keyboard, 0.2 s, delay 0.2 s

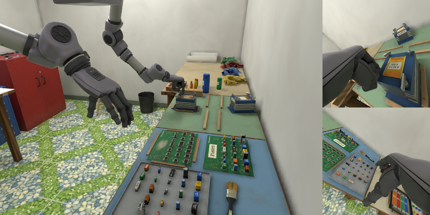R -146 247 517, 0 100 0, 96 0 -27, 96, tips 15 -12 123, 26 105 124, 5 106 125, -16 106 122, -40 102 103. L 122 443 1264, 34 94 9, -84 35 -41, 0, tips 21 -44 80, 21 -51 126, 5 -44 74, -11 -40 66, -27 -37 59. Base. Camera 1316, -1 40 92, 100 2 0

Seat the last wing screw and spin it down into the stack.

L> a12 w3 index 0 1 -1
